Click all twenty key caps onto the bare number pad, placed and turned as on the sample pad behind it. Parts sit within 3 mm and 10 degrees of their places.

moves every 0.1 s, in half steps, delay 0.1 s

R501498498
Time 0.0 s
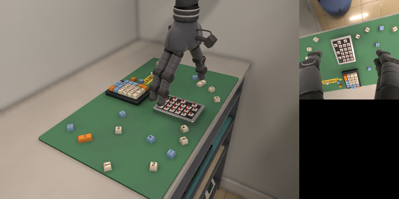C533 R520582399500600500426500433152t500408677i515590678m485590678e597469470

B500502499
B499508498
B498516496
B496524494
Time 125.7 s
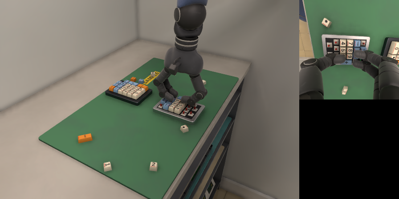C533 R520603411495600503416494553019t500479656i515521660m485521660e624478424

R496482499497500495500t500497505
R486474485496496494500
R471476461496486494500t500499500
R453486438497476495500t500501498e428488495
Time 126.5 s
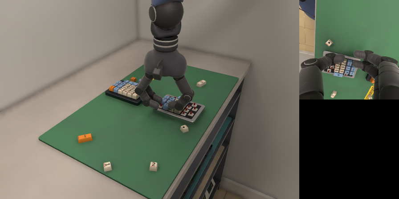C533 R507599394500600500405500533021t500478659i515521660m485521660e603473422

R433498415500466500500
R432498412500464500500
R430498412498464499500e411502475
R430498414497466501500e411498469
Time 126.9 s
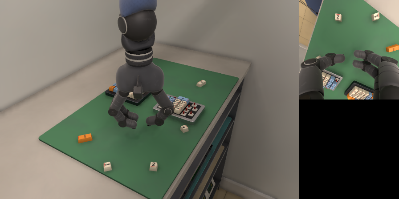C533 R491599375500600501400500505021t500478659i515521660m485521660e581472417

R431498414499466502500
R439504423500470500500
R456512443500478500500
R473512466499486502500
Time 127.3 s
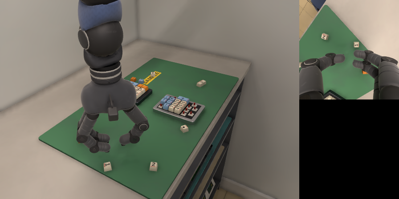C533 R477599357501600500402501480021t500478659i515521660m485521660e561472409

R490506484
hold
hold
hold
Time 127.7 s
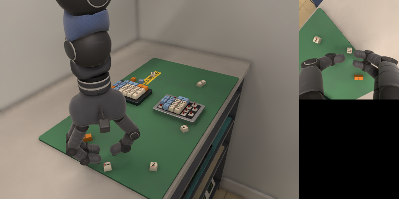C533 R473601352500600500404500474021t500478659i515521660m485521660e556474407

R497518495t500501499i500499499m500499499
R497534495t500503499i500497499m500498499e493522502
R499530497t500501500i500499500m500499500
R500516500t500502499i500498499m500498499
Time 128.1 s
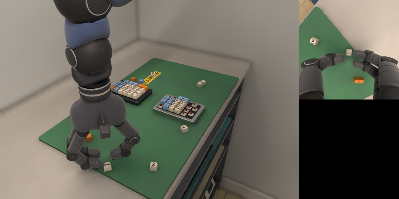C533 R473606352500600500404500474019t500479658i515520660m485520660e555476407

R501506498t500499500i500501500m500501500
Rt500501500i500499500m500499500
Rt500503499i500497499m500498500
Rt500504501i500496501m500496501
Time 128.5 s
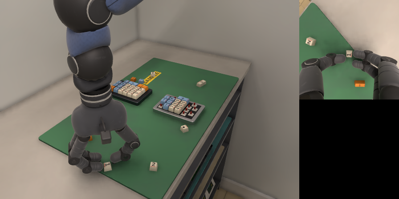C533 R473608352500600500404500474017t500480658i515519660m485519659e555478407

Rt500504501i500496501m500496501
Rt500503501i500496501m500496501
Rt500504500i500495500m500495500
Rt500499500i500499500m500495500
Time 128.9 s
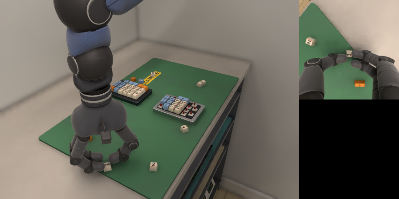C533 R473608352500600500404500474009t500484659i515515661m485515660e555478407

Rm500495499
Rm500495500
Rt500502499i500497499m500500499
Rt500505498i500496498m500500499
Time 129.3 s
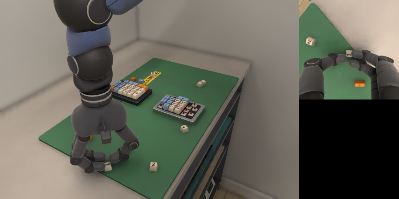C533 R473608352500600500404500474006t500483659i515514661m485509660e555478407

Rt500506497i500495497m500499498
R499494497
R499484497i500494497
R501466498
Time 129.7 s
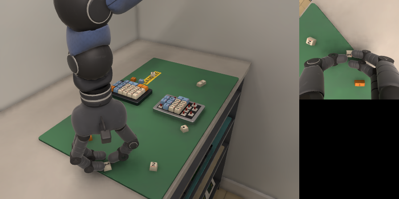C533 R473607352500600500404500474005t500484659i515515661m485508658e555478407

R501444498i500493497
R499446497
R499472496
hold
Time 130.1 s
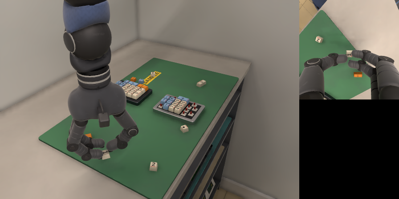C533 R473597352500600500404500474005t500485659i515515661m485508658e557472407

hold
hold
hold
R518498514500474500500e521486507
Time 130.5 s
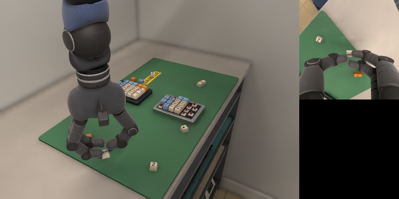C533 R473598352500600500403500474005t500485659i515515661m485508658e557471407

R538496532500446500500e540474513
R553494545500430500500e558474521
R561498552500420500500e566474522
R562498554500416500500e569474521
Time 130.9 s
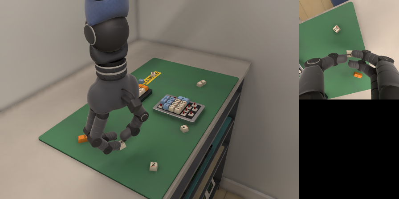C533 R482597360500600500423500436005t500485659i515515661m485508658e565467409

R560498554500416500500e568474518
R558498553500418500500e568476516
R560498549500420500500e567480514
R561496552502418501500e566474509
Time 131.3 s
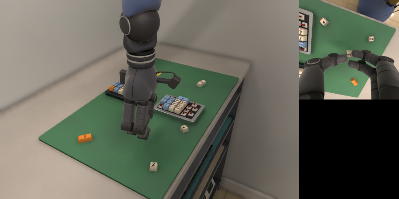C533 R498597374500600499484499401005t500485659i515515661m485508658e584459414

R561498552502418501500e566478509
R561498552501420498500e563480508
R557498550501422498500e559482505
R555498550500422500500e560482503
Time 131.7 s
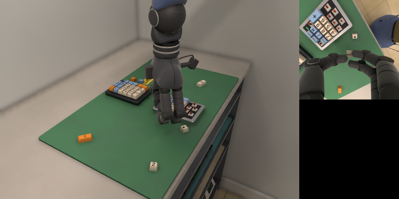C533 R510597385500600500538500407005t500485659i515515661m485508658e595455415

R553504543500428500500e554488503
R544506538502438501500e551512511
R532506525503456499500e544526514
R518504514501476498500e528524511
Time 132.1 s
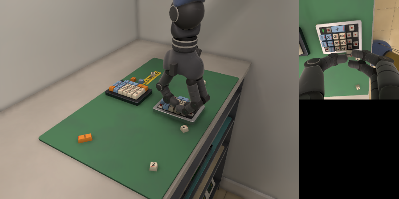C533 R521599395500600500579500438005t500485659i515515661m485508658e608453417

Rt500504498i500492496m500499500e513514506
hold
R499498496
R501498498502498501500
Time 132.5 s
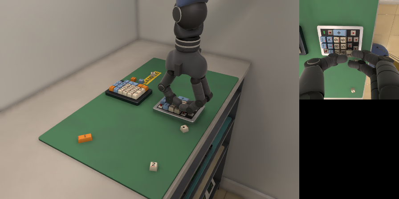C533 R522599396500600500583500444004t500485659i515515661m485507658e611455418

R501498498
R501498498500500500500
R499498497
R499504496
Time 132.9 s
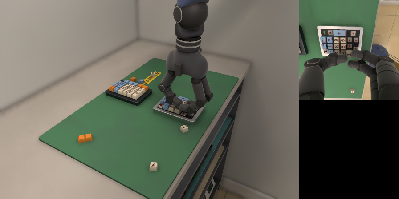C533 R522599396500600500583500444004t500484659i515515661m485507658e612455418

R500508494500498500500
R500510494
R499508496
R499506497
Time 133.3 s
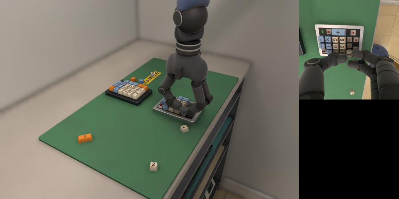C533 R522602396500600500584500445004t500484659i515515661m485507658e611457418

Rt500503499i500494497
R499500497t500501500i500498499
Rt500499500i500501500m500501500
Rt500498500i500503500m500502500
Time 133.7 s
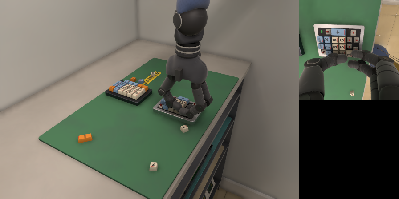C533 R522603396500600500584500445004t500484659i515515661m485507658e611458419

Rt500496500i500505500m500504500
Rt500495500i500505500m500505500
Rt500495500i500502500m500508501
Rt500496500m500508502
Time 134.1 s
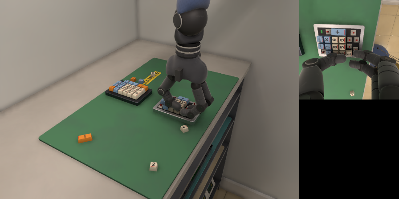C533 R522603396500600500584500445014t500480659i515520661m485512658e611458419

Ri500499500
Rt500499500i500499499
R501496498t500499500i500501499m500503500
R501490498m500503500
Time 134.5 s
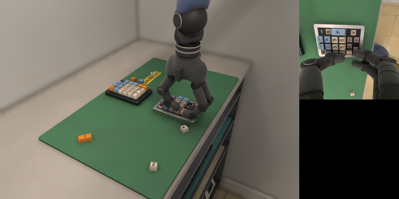C533 R522603396500600500584500445019t500478659i515519660m485518660e611458419

R499484497t500501500
R499486497t500501500i500501500
hold
hold
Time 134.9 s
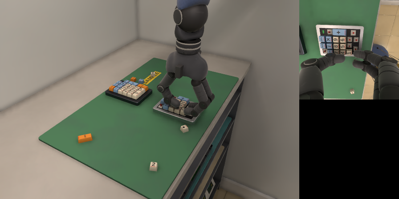C533 R522600396500600500584500445020t500478659i515520660m485521660e612456418

hold
R517500493496500492500
R532502492492500487500
R523508493
R508512496
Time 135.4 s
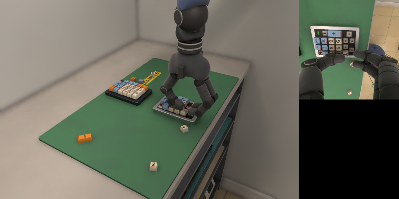C533 R527601395505600496583494445020t500478659i515520660m485521660e612457418

R499514497
R499516497t500499501
hold
Rt500497504
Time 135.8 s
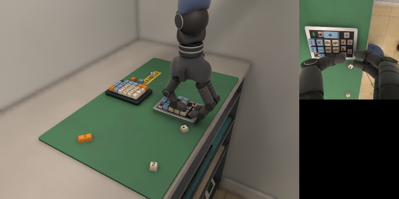C533 R527603395505600497583494445018t500480656i515520660m485521660e611458419

hold
Rt500496505
R501506496t500496506
R504490495502500501500
R501476492503504505500t500495506e518488497
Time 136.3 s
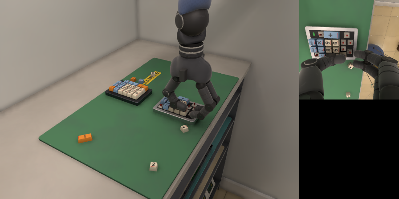C533 R527603395504600497583495445019t500479657i515520660m485521660e611458419

R483474469504520506500t500496504e501492498
R464480444504540506500t500501499e473500498
R450492422503554503500t500502497e444510498
R441494411502564501500t500503497e425518498
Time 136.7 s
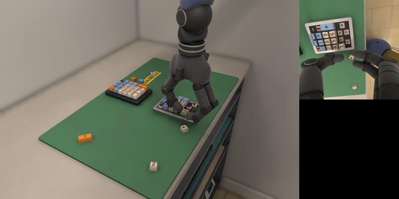C533 R522599387500600500570500429022t500476661i515520660m485521660e610456418

R439498404500568500500e412518492
R440500407498568499500
R440498407498570499500
R442496407500570500500
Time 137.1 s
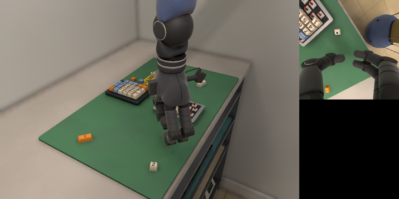C533 R509599367500600500525500403020t500478659i515520660m485521660e591459416

R450504420500558500500e422522483
R461514441500542500500e439524486
R478514465499524502500e472522497
hold
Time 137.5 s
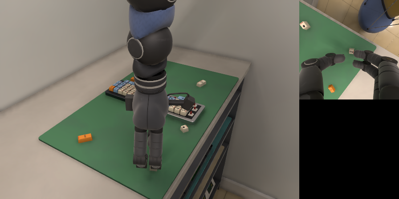C533 R499601351500600500486501401020t500478659i515520660m485521660e573464412

R501498498
R501498498500500500500
hold
Rt500501499i500498500m500499500
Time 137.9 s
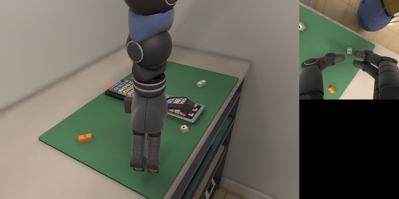C533 R499601351500600500485500401020t500478659i515520660m485521660e572465412

R499512496i500499500
R501530496
R501532496i500499500
R499522496t500503499i500498499m500498499
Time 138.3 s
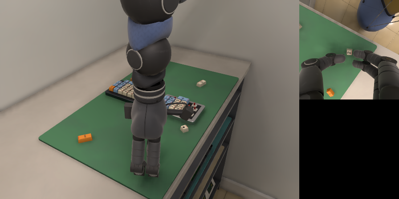C533 R499607351500600500485500401018t500479658i515519660m485520660e570469412

R499508497t500500501i500499500m500499500
Rt500501500i500499500
Rt500500501m500499501
Rt500504500i500495500m500496500
Rm500495500
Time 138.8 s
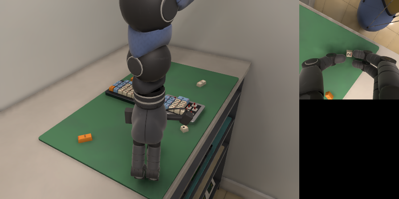C533 R499608351500600500485500401016t500480658i515518660m485519660e570470412

Rt500505500i500495500m500495500
Rt500504500i500495500m500495500
Rt500499500i500499500m500495500
Ri500500499m500495500
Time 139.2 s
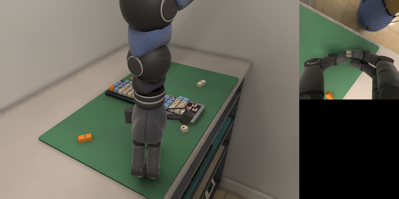C533 R499608351500600500485500401008t500484659i515514661m485513660e570470412

Ri500500499m500495500
R499500497t500502499i500498499m500500499
Rt500504498i500496499m500500499
Rt500506497i500495498m500499498
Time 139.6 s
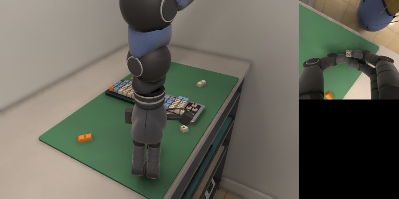C533 R498608351500600500485500401006t500483659i515514660m485508660e570470412

hold
hold
R501492498
R501482498
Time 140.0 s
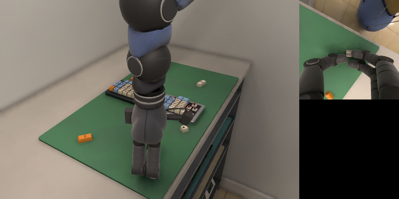C533 R498608351500600500485500401005t500484658i515514660m485508658e570470412

R499462497t500505498i500493497
R499440497e518458496
R499450496e515462494
R499478497
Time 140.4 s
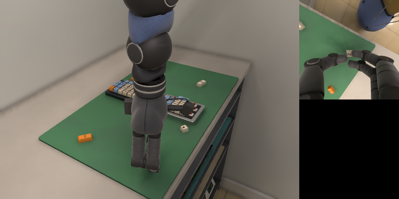C533 R499600351499600500485500401004t500485658i515515661m485507658e572464412

hold
hold
R501498498
hold
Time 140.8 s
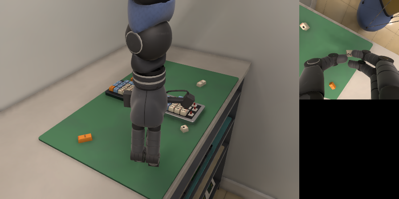C533 R498598351500600500485500401004t500485659i515515661m485507658e573462411

hold
R499498496i500492496m500499500
hold
hold
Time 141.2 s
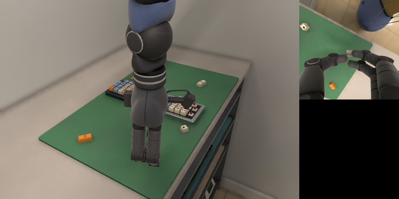C533 R499597350500600500485500401004t500485659i515515661m485507658e573462411

R515498524500482500500
R531496554500462500500
R544496578500450500500e579488522
R548498590500440500500e588484521
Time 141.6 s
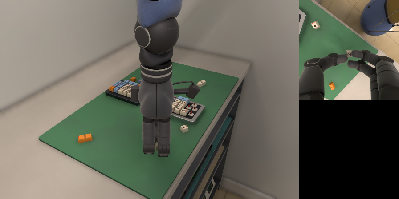C533 R505597362500600500510500400004t500485659i515515661m485507658e584460414

R548498592500436500500e587486516
R550498592500436500500e587486512
R550496592502436501500
R548498592502438501500
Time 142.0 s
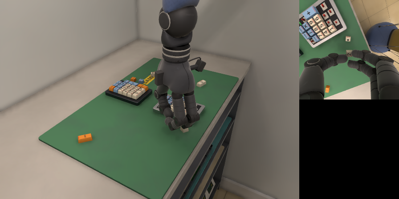C533 R514597380499600499550500414004t500485659i515515661m485506658e599457417

R545504582503444499500t500504498i500491495
R537508567503454499500
R523506545502468501500e529498501
R513504523500482500500
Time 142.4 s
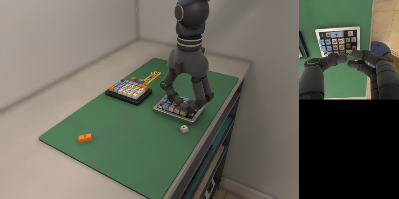C533 R524599398500600500580500439004t500484659i515515661m485506658e613456418

R506500508501492498500
R500498500503498499500
hold
hold
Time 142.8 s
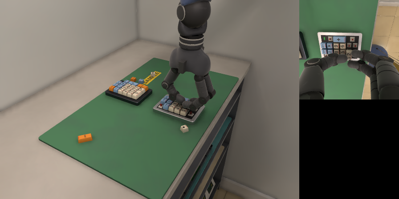C533 R525599400500600500583500444004t500484659i515515661m485506658e615455418

hold
hold
R497498497
hold
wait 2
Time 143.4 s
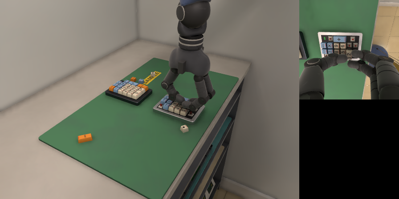C533 R524599400500600500583500444004t500484659i515515661m485506658e614456418

R501502496500498500500
R501508496
R499510497
R499508497
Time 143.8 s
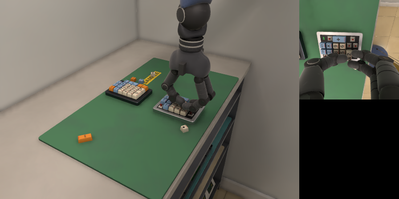C533 R525601400500600500583500445004t500484659i515515661m485506658e614456418

R499506497
Rt500503499i500493496
R501500498t500501500i500498499
Rt500499500i500501500m500501500
